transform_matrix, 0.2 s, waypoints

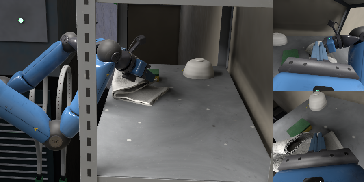R 635 -454 1418, 84 6 -54, 7 -100 0, 4. L 585 -363 1494, 30 -95 -1, -95 -30 0, 4. Camera -360 -1473 1885, 64 69 -34, 74 -67 2
right matrix: 0.542 0.070 0.838 0.635 0.038 -0.998 0.059 -0.454 0.840 0.000 -0.543 1.418; gripper: 0.004
left matrix: 0.003 -0.955 0.297 0.585 -0.010 -0.297 -0.955 -0.363 1.000 0.000 -0.011 1.494; gripper: 0.004

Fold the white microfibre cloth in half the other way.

right matrix: 0.539 0.066 0.840 0.633 0.036 -0.998 0.055 -0.455 0.842 0.001 -0.540 1.420; gripper: 0.000
left matrix: 0.003 -0.955 0.296 0.585 -0.010 -0.296 -0.955 -0.363 1.000 0.000 -0.011 1.494; gripper: 0.000
